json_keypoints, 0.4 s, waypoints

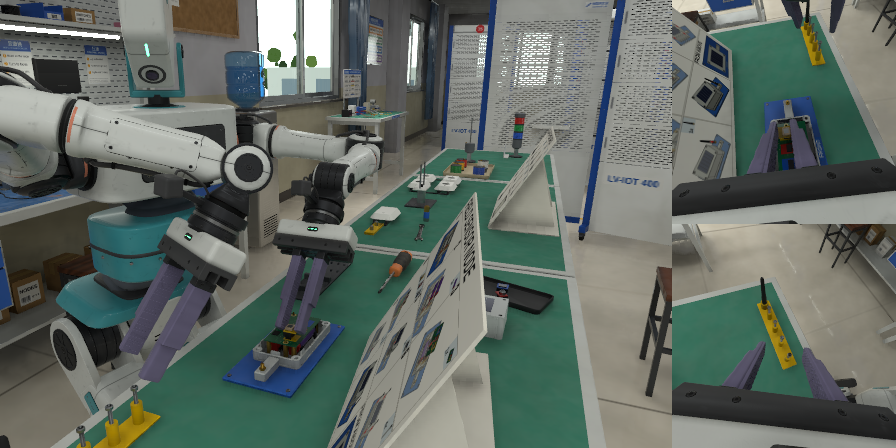R 466 -327 102, -15 -56 -81, -97 26 0, 64. L 503 -99 60, 18 -65 -74, -97 -26 -1, 21. Base. Camera 959 -608 427, -57 77 -29, 81 59 1
{"right": {"points": [484.3, -259.1, 199.9, 506.6, -337.4, 102.3, 425.6, -315.8, 102.5]}, "left": {"points": [481.9, -21.3, 148.7, 483.6, -104.3, 59.7, 523.2, -93.7, 60.0]}, "base": [0.0, 0.0, 0.000]}

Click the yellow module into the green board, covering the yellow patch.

{"right": {"points": [484.4, -259.1, 199.8, 506.6, -337.5, 102.2, 425.7, -315.9, 102.4]}, "left": {"points": [481.7, -20.5, 137.8, 493.7, -100.6, 48.7, 513.0, -95.5, 48.9]}}
